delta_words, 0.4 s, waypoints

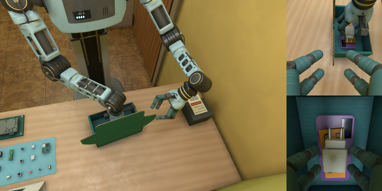R -41 863 348, 0 100 0, 39 0 -92, 47, tips 19 -31 131, 19 32 131, -19 31 131, -19 -31 131. L 144 714 344, -60 77 -23, -38 -2 92, 36, tips 19 26 131, 19 -26 131, -19 -26 131, -19 26 131. Base. Camera 915, 9 86 51, 99 -11 0

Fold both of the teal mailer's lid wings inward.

R left 18 up 71 away 8 tipaway 1 tipright 2 open 1t500500500i500501500m500500500r500500500 L right 0 tipaway 0 open 4t500502501i500498501m500498501r500502501 B500500500
